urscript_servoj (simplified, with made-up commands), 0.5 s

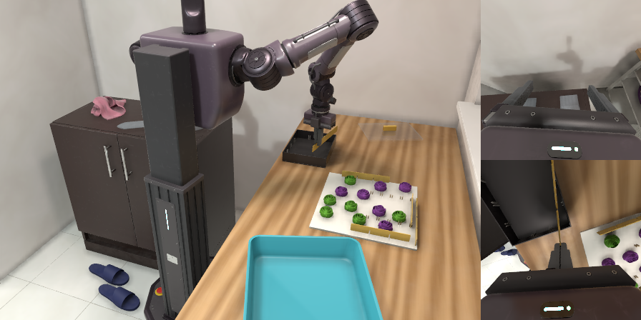R joints -46 132 16 122 -45 6 -28, 385 -305 120, 0 0 -100, -8 -100 0, 1. L joints 11 -2 7 119 39 -79 -50, 571 345 250, 73 18 -66, 8 -98 -18, 110. Torso joints 755. Base. Camera -956 -776 809, 75 46 -48, 51 -86 -2
right: servoj([-0.8050, 2.3031, 0.2877, 2.1208, -0.7825, 0.1057, -0.4929])
right: rq_move(253)
left: servoj([0.1981, -0.0269, 0.1248, 2.0791, 0.6805, -1.3735, -0.8684])
left: rq_move(0)
set_torso([0.755])
set_base([0.000, 0.000, 0.0000])

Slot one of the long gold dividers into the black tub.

right: servoj([-1.0775, 2.4733, 0.4700, 1.8871, -0.7251, 0.1446, -0.6643])
right: rq_move(255)
left: servoj([0.1955, -0.0235, 0.1221, 2.0852, 0.6836, -1.3772, -0.8676])
set_base([0.000, 0.000, -0.0001])
